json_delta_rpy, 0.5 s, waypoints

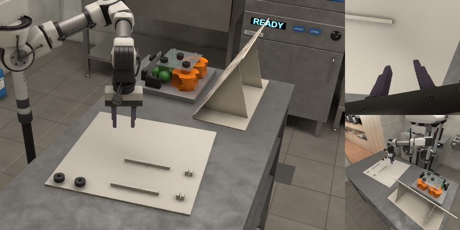R 664 -55 970, -1 1 -100, -90 -44 0, 44. Base. Camera 1216 -1181 1760, -28 81 -52, 93 36 5

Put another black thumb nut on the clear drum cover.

{"arm": {"position": {"x": -18.8, "y": -172.1, "z": -26.3}, "rotation": {"roll": 0.1, "pitch": -0.6, "yaw": 33.8}}, "base": {"forward": 0.1, "left": 0.0, "turn_left": 0.0}}
